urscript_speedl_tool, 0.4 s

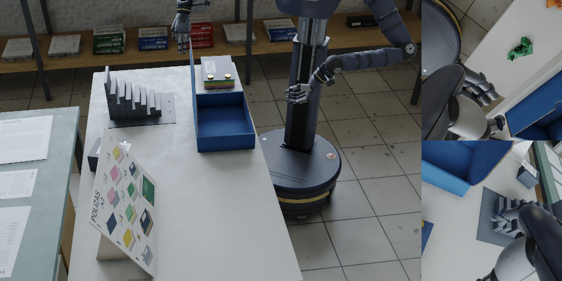R -132 1048 2015, -1 100 1, -18 1 -98, 96, tips 15 -12 123, 24 106 124, 6 106 125, -10 40 66, -21 39 60. L 305 1140 1735, -97 21 8, -21 -98 2, 24, tips 15 -28 124, 21 -66 125, 4 -66 125, -12 -67 122, -28 -69 109. Base. Camera 2046, -1 62 78, 100 2 0

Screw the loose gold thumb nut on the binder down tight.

halt
